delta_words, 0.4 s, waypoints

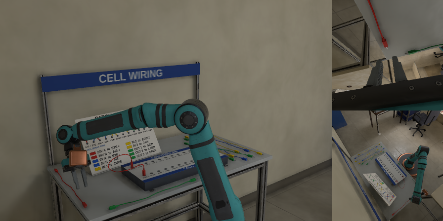R -363 608 1195, 30 83 -46, 85 -1 52, 23. Camera 694, 0 24 97, 100 2 0

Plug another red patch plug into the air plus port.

R right 3 down 71 near 10 tipnear 15 ccw 2 tipright 8
